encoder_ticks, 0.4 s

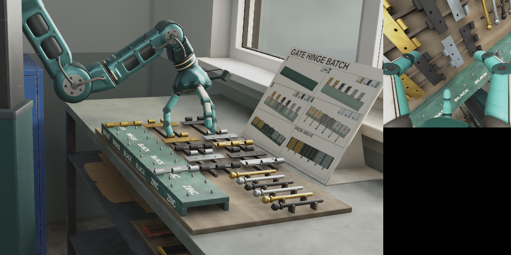R joints 70 22 102 2 -90 137, 186 -454 87, -37 -18 -91, -79 58 21, 121, tips 0 -68 152, 59 34 153, -60 35 152. Torso joints 725. Base. Camera -1248 -491 476, 96 3 -26, 5 -100 5
2845,2296,3209,2073,1022,3611,121,0,-68,152,59,34,153,-60,35,152,725,0,0,2048

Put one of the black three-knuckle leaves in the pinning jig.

2834,2286,3196,2052,1046,3609,121,0,-69,152,60,34,152,-60,34,152,725,0,0,2048
